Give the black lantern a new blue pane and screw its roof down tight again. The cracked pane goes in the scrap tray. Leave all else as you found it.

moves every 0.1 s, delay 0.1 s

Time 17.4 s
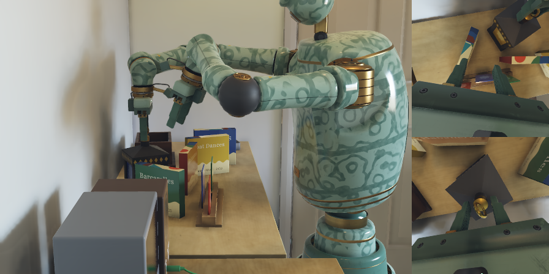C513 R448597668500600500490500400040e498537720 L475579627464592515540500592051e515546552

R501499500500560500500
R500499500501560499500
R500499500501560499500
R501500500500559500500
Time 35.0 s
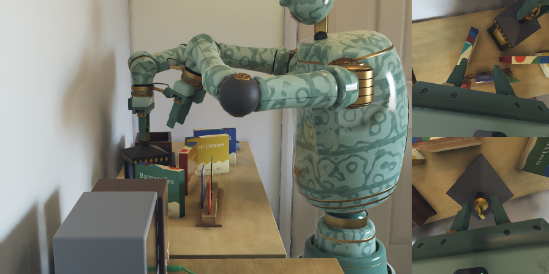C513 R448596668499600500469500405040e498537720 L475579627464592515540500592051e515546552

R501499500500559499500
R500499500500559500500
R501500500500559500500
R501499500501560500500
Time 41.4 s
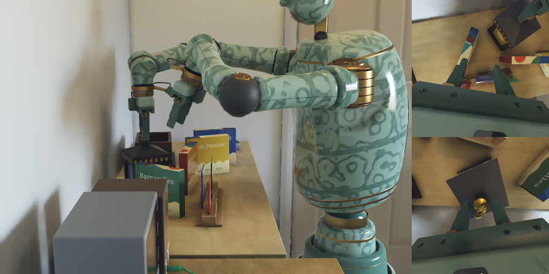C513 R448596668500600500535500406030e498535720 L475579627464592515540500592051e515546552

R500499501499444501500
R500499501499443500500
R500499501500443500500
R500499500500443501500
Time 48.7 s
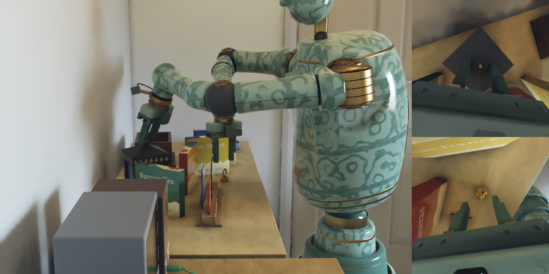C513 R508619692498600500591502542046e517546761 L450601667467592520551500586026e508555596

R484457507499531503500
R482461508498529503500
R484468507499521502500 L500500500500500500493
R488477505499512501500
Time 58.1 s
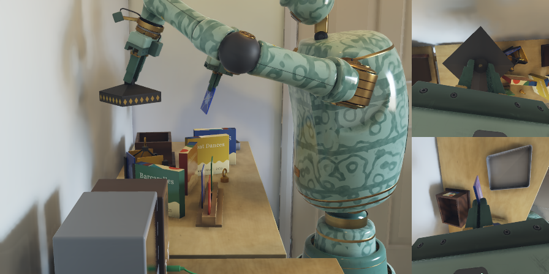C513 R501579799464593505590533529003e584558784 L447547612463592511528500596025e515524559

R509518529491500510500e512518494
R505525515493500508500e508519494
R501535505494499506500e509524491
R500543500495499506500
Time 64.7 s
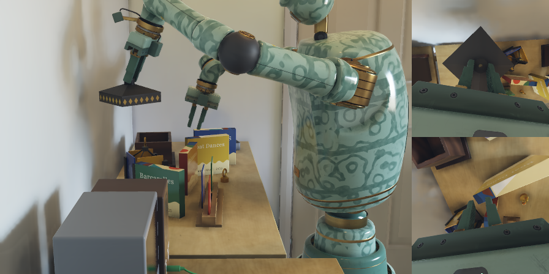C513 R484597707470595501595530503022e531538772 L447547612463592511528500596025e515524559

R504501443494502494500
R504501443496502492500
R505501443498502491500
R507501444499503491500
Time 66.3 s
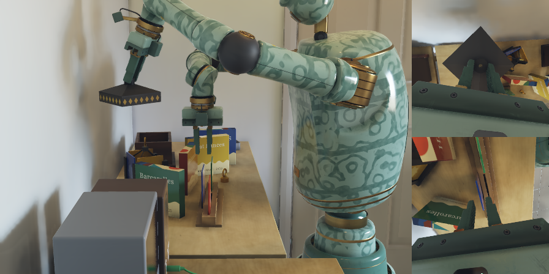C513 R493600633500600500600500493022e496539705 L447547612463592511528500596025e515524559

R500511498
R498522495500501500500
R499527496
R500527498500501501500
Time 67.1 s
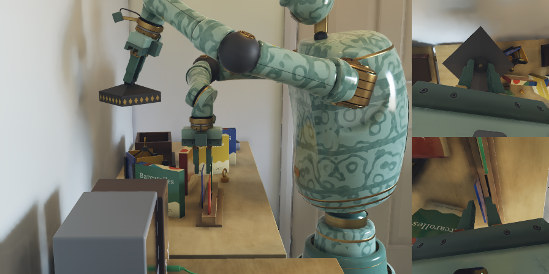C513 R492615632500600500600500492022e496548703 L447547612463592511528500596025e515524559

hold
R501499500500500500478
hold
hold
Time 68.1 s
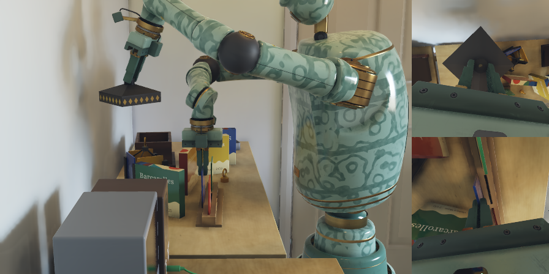C513 R492614632500600500600500492003e496547703 L447547612463592511528500596025e515524559

R499452499495497505500
R498451499492495509500
R497455499490493512500
R495459501490492513500
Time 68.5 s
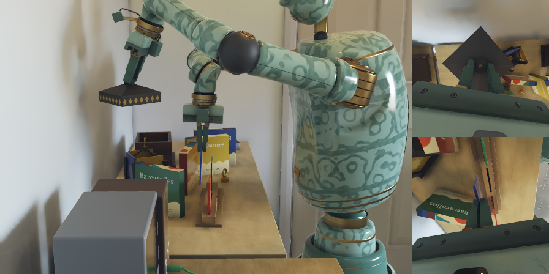C513 R491596631492599493600507496003e497537707 L447547612463592511528500596025e515524559

R491463505492492512500
R481470518496491511500
R472478531501490509500
R467486540505490507500
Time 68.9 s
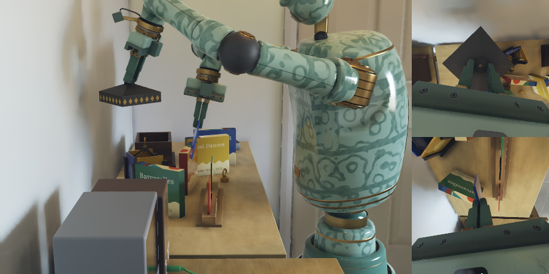C513 R487580634476595480596526507003e499529718 L447547611463592511528500596025e515524559

R465491542507490505500
R468495540509490499500
R472498539511490494500
R475501536511490490500
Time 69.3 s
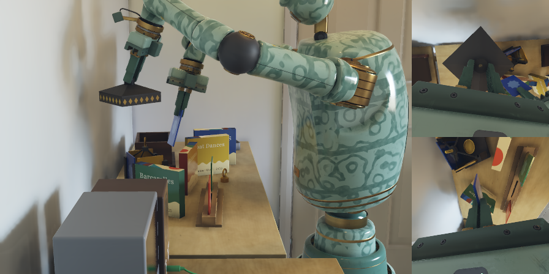C513 R473576652474595485593529524003e503525731 L447547612463592511528500596025e515524559

R477504534510491487500
R477508533508493487500
R479513530506495488500
R486519520504497492500
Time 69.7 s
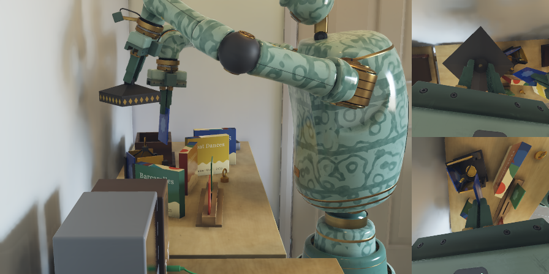C513 R462578667493600496592508538003e503523731 L447547612463592511528500596025e515524559

R494520509
R499513503
hold
hold
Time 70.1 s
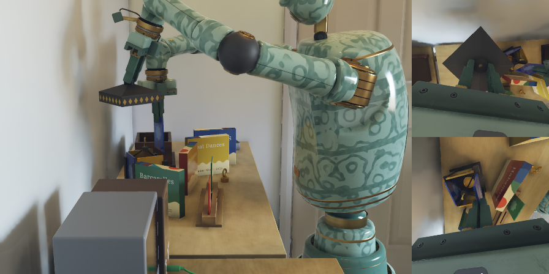C513 R458585673500600500591500541003e502527730 L447547612463592511528500596025e515524559

hold
R501505498500499500500
R502511498
R502512498
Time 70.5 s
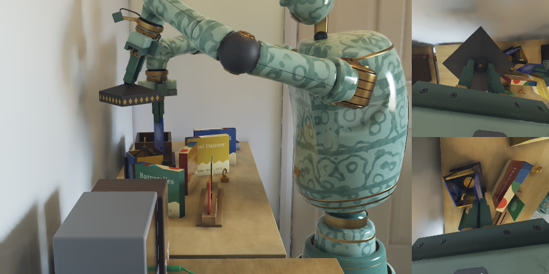C513 R458586673500600500591500541003e502527730 L447547612463592511528500596025e515524559

R501509500
R501507500
R501507500
hold
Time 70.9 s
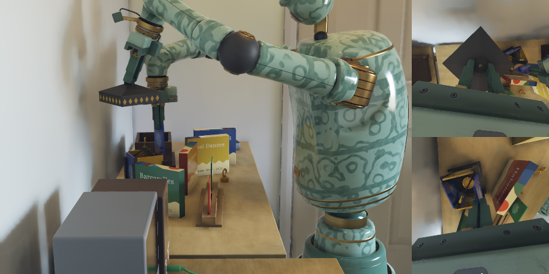C513 R458591672500600500591500541003e501530730 L447547612463592511528500596025e515524559

hold
hold
R501508500
R501518500
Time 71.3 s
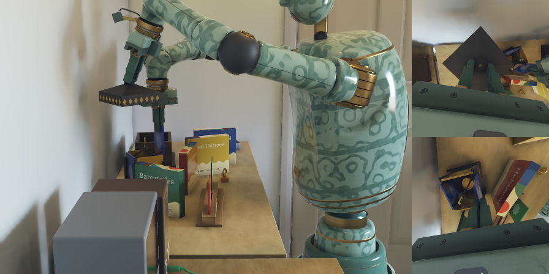C513 R458592672500600500591500541003e501530730 L447547612463592511528500596025e515524559

R501525500
R501525500
R501525500
R501524499499500501500
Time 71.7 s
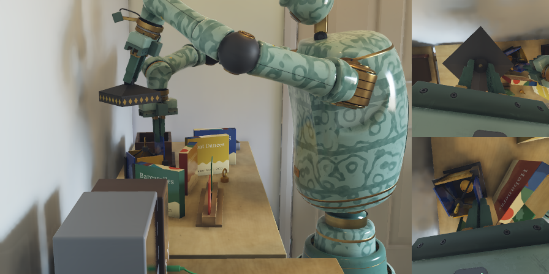C513 R458602672500600500591500542003e500535730 L447547612463592511528500596025e515524559

R501521499
R501516499
R500512499
R501509499
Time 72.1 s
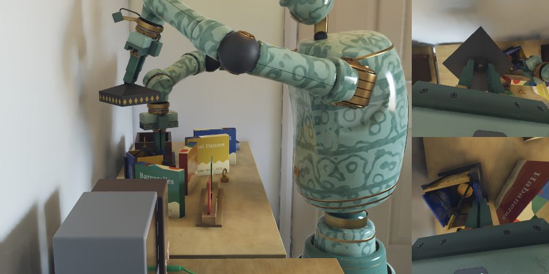C513 R458611672499600500591500541003e500541730 L447547612463592511528500596025e515524559

R501505499
hold
R500500500
hold
R500499500500500500500
hold
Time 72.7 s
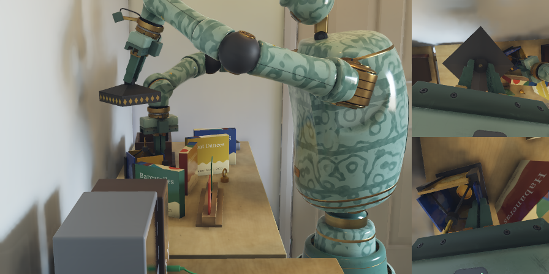C513 R458613672499600500591501541003e499542730 L447547612463592511528500596025e515524559

hold
hold
R500500500500500500517
hold
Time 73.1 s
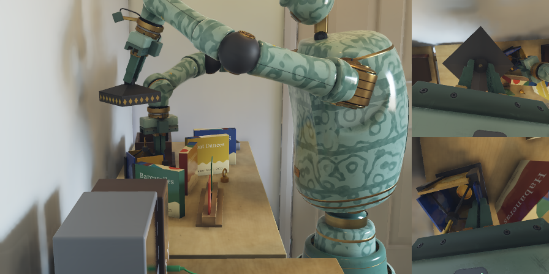C513 R458613672499600501591500541003e499542730 L447547612463592511528500596025e515524559

hold
R501499500
R501498500
R501489500499500500500
R501478500 L501499501
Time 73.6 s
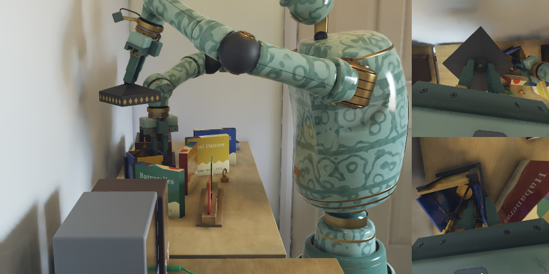C513 R458613672499600501591500541020e499542730 L447547612463592511528500596025e515524559

R505466502499501503500 L501503509
R511460505498502506526 L502508520
R518463509496504510500 L503513534500503500500
R524469511495506513500 L503518544499505500500
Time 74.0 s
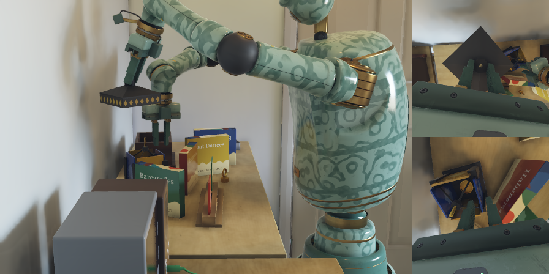C513 R460601673495600498591505540038e502535734 L447549615463592511528500596025e514525561

R529476512495508514500 L503522548499506500500
R532481513495509513500 L503523548500507501500
R538489515495509509500 L503524547501508501500
R544498517496510504500 L503525546500508500500
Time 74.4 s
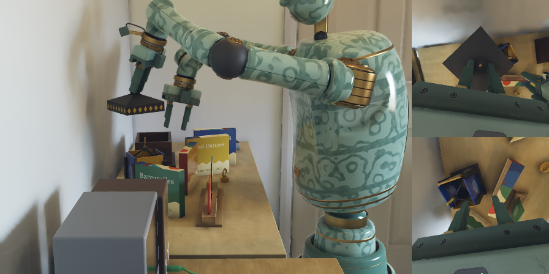C513 R472590678475596492592526529046e510531750 L448558635464592513536501593025e510529573

R546511518497510500500 L503527545500507500500
R544522517498510497500 L502530544500507501500
R540530515500510492500 L502533540500506501500
R536532513501509489500 L502537536500505500500e499526528
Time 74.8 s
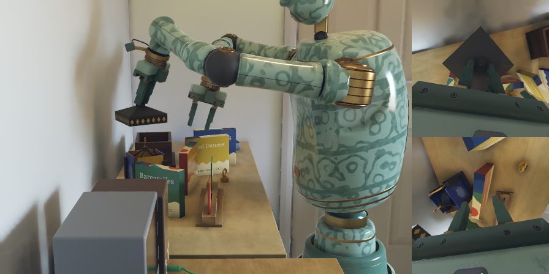C513 R490593685470595491594531514046e518534760 L449570654466592517546501589025e507535586

R532533511502509486500 L501539527501504500500
R530534511503508485500 L501540518
R525536508503507485500 L500532508
R521540506503505487500 L500523502
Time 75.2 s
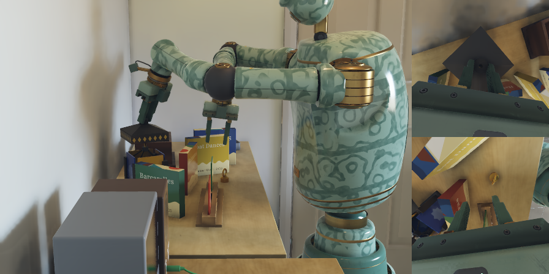C513 R505610690490599497600510501046e519544762 L450588667467592519551500586025e507548596

R513536504502503492500 L501516500
R505528501 L501512499
R501516500500500499500 L501506499
hold
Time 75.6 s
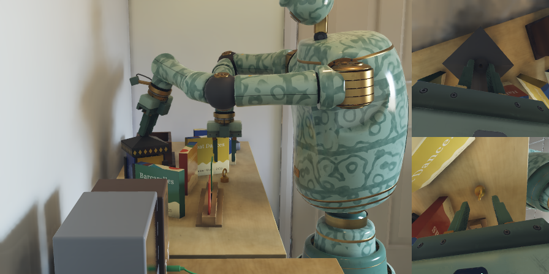C513 R510623692500600500600500497046e518550761 L450594667467592520551500586026e507551596

R500500500
L500499500
R500500500
R500508500500500501500 L500502500
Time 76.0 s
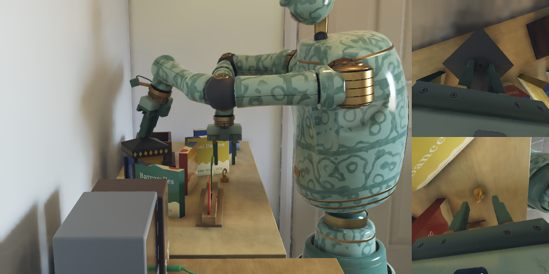C513 R510625692501600499600499497046e518550761 L450595667467592520551500586025e507551596

R500519501 L500506500
R500524501 L500509500
R500524500500500501500 L500508500
R500519500 L500507500
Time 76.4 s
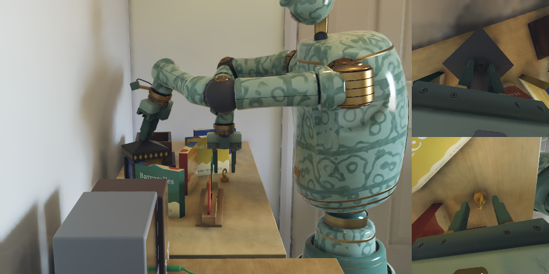C513 R510634692500600500600500497046e517555760 L450599667467592520551500586025e507553596

R500515500500500500478 L500506500500500501500
R500509500 L500506500
L500505500
hold
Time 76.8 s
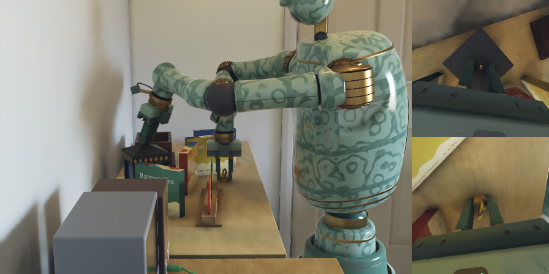C513 R509638692500600500600500497027e517558759 L450601667466592520551500586025e507554596

hold
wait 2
R501488500 L500500500500500500521
R500473501e501482503 L501498500
R499459501500499501500 L504489498
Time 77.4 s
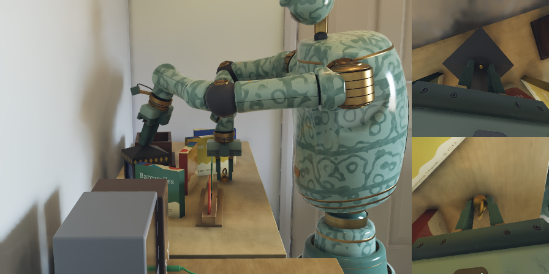C513 R510635692500600500600500497027e517554760 L450601667466592520551500586041e507555596

R497450501500497503500 L508478494
R492447502500491507500 L508472483500499500500
R485448503500485510500 L505473471500497500500
R479452504500480512500 L501477459500495499500
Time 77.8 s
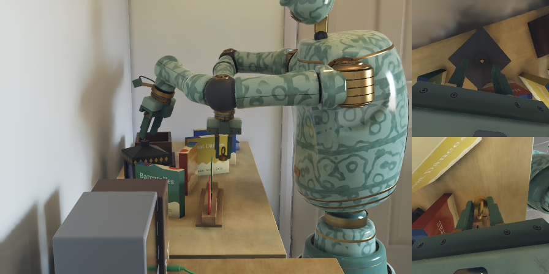C513 R508617693494600499600506503027e519545763 L452594664466592519550501586046e507551591

R475454505502477513500 L497479451500493499500
R472456506504475513500 L495481447500492499500e504493461
R469459507505475512500 L494484446500491499500
R466461507507474509500 L493487445499491499500
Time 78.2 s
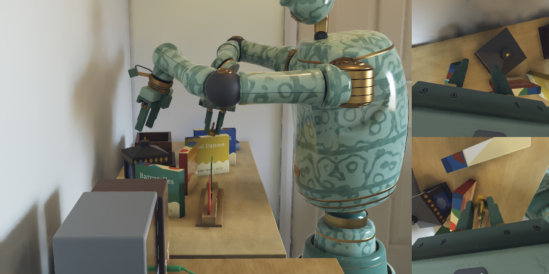C513 R497597695477597497591523535027e525534767 L451585645464592516542500591046e507546575

R465462506508475506500 L493488448499493500500
R462464500508474505500 L494490458500495500500
R460468494508474504500 L496493470
R458475486508474501500 L498496485
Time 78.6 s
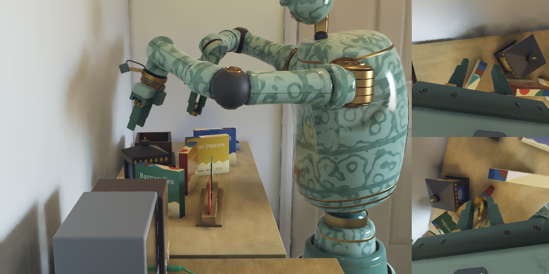C513 R482581697469595496569525568027e526527766 L448580623463592512532500595046e511544560

R459481479507474498500 L499498494
R462489471506474495500
R466497467506474491500
R469504464506475488500
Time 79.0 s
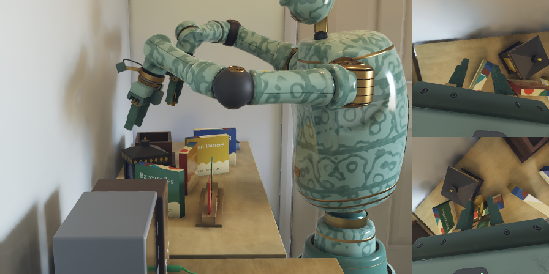C513 R465572689474596495539515591027e516520753 L447579619463592512532500595046e512543558

R471509462506477487500
R473517464505481488500
R477524469503486490500
R486527481502492494500
